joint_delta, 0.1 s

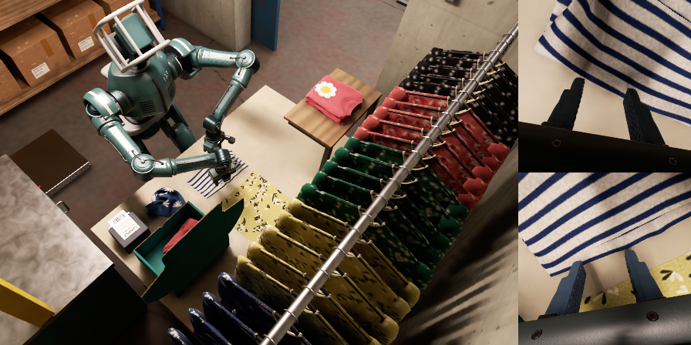R joints 83 11 -92 69 92 -87 -106, 500 -16 54, -13 2 -99, 27 96 -1, 46. L joints 106 23 -121 114 93 -61 100, 380 66 54, 4 -2 -100, 22 -97 3, 46. Torso joints 353. Base. Camera 1176 -590 1501, -34 42 -84, 75 66 3

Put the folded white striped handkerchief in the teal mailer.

R492472491496476516460500 L482456503482480500457500 B500500500
